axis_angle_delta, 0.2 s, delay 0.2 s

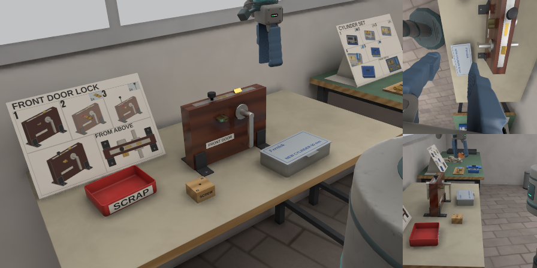R 622 -130 1118, -2 -1 -100, 96 -30 -1, 59. Camera -143 516 1379, 79 -43 -44, -51 -86 -7

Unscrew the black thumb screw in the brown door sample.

position: 8.2 6.8 -2.8; rotation: 0.00 -0.02 -1.00 42.1; gripper: 5.2
